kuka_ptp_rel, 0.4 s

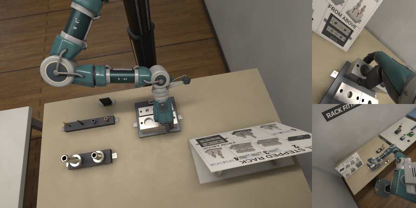R joints 24 60 -64 119 10 -78 96, 424 -242 98, 0 0 -100, 87 -50 0, 50, tips 14 15 124, 24 79 125, 7 79 125, -10 43 56, -22 42 51. Torso joints 895. Base. Camera 602 -399 869, -32 20 -93, 62 78 -5

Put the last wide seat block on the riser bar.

PTP_REL {A1 0.15, A2 -0.03, A3 0.04, A4 0.37, A5 -0.22, A6 -0.70, A7 -0.11}
GRIP(52.9)
SET_thumb({thumb_x -4.1, thumb_y -40.7, thumb_z 11.9})
SET_index({index_x 1.1, index_y 20.7, index_z 3.2})
SET_middle({middle_x 1.3, middle_y 20.9, middle_z 5.3})
